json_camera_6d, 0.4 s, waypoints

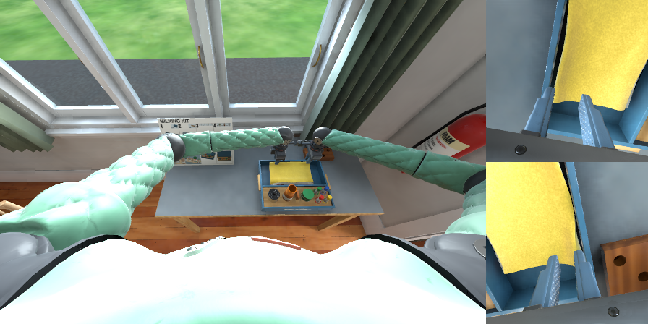R 380 -11 950, 0 53 84, -1 -84 53, 18. L 194 -12 939, 1 54 84, 1 84 -54, 31. Base. Head 0 57. Camera 901, 0 -53 -85
{"right": {"position": [0.380, -0.011, 0.950], "rotation": [-1.000, 0.007, 0.001, -0.006, -0.845, 0.535], "gripper": 0.018}, "left": {"position": [0.194, -0.012, 0.939], "rotation": [1.000, -0.009, -0.005, 0.005, 0.845, -0.535], "gripper": 0.031}, "base": [0.000, 0.000, 0.000], "head": [-0.001, 0.999]}

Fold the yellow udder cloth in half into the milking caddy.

{"right": {"position": [0.400, -0.014, 0.900], "rotation": [-1.000, 0.015, 0.003, -0.011, -0.848, 0.530], "gripper": 0.043}, "left": {"position": [0.138, -0.008, 0.887], "rotation": [1.000, -0.016, 0.000, 0.013, 0.843, -0.537], "gripper": 0.049}, "base": [0.000, 0.001, 0.000], "head": [0.000, 0.999]}
